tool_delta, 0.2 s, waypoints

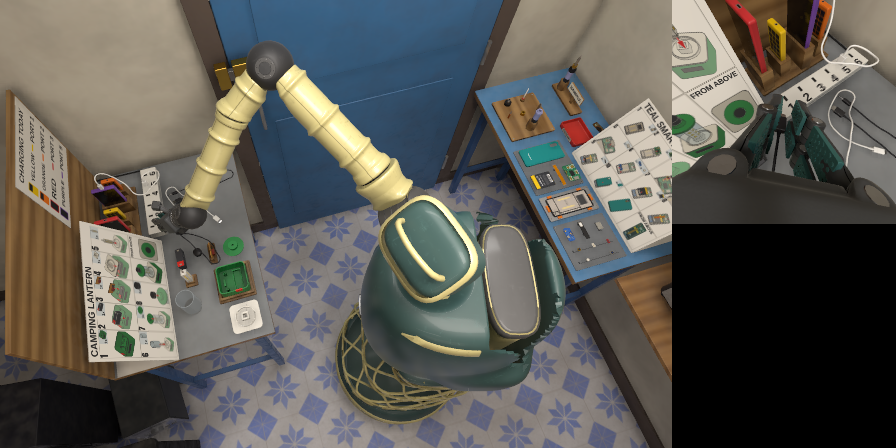R -581 1364 625, -65 72 23, 52 20 83, 15. Base. Camera 2322, -1 91 41, 100 1 0

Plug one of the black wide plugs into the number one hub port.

R517498507493480516485 B500500500
